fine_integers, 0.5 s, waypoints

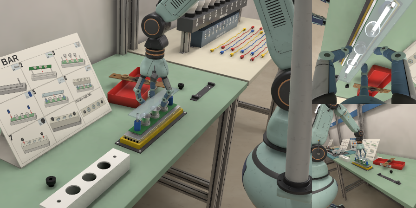R 391 41 103, 0 0 -100, 100 -1 0, 55, tips 0 -39 147, 29 18 146, -28 18 146. Base. Camera -145 1024 647, 42 -79 -45, -87 -49 5
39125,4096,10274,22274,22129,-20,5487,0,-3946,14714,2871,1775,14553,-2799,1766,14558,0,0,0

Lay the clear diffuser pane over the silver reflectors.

39064,4132,9360,22268,22130,-14,3972,0,-2849,14450,2740,1107,14449,-2609,1069,14409,-12,-21,1
